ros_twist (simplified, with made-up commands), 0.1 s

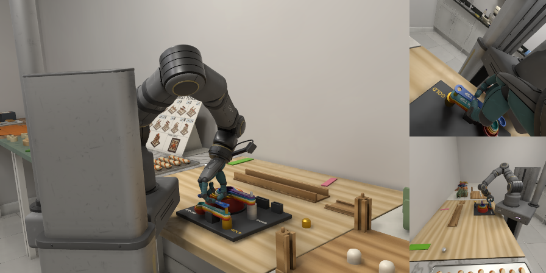R 84 -214 72, -13 -14 -98, -71 70 -1, 3, tips 15 26 91, 16 46 92, 6 38 52. Base. Camera -932 -373 444, 97 17 -19, 16 -99 -6

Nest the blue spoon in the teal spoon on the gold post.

twist: {linear: {x: 0.000, y: 0.000, z: 0.000}, angular: {x: 0.00, y: 0.00, z: 0.00}}
gripper: {position: 0.000}
thumb: {thumb_x: 0.000, thumb_y: 0.000, thumb_z: 0.000}
index: {index_x: 0.000, index_y: 0.000, index_z: 0.000}
middle: {middle_x: 0.000, middle_y: 0.000, middle_z: 0.000}
cmd_vel: {linear: {x: 0.000, y: 0.000}, angular: {z: 0.00}}
